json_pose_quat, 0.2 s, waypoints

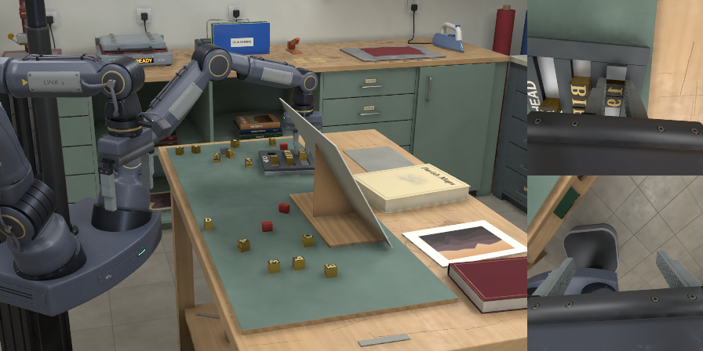R 380 -245 1095, 0 0 -100, -1 -100 0, 110. L 391 641 909, 0 0 -100, 86 51 0, 23. Base. Camera 1107 -1228 1587, -39 85 -36, 91 41 0
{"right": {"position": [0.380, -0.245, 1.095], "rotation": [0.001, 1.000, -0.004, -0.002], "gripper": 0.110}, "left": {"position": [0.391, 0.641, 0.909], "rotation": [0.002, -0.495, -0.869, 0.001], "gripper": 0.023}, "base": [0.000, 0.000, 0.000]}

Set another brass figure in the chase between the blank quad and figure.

{"right": {"position": [0.381, -0.245, 1.095], "rotation": [0.000, 1.000, 0.000, 0.000]}, "left": {"position": [0.391, 0.641, 0.910], "rotation": [-0.001, -0.495, -0.869, -0.001], "gripper": 0.031}}
